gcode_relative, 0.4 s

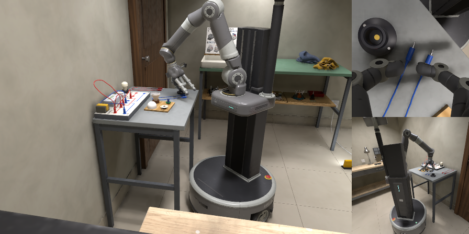R 184 -346 849, -30 12 -94, 10 99 9, 17, tips 0 -21 158, 30 124 158, 0 19 160, -30 125 157. Base. Camera 1254 1045 1396, -54 -74 -39, -80 59 -1

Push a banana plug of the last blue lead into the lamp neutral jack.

G91 G1 X-0.2 Y0.0 Z-2.9 A0.0 B0.0 C0.0 S17.3
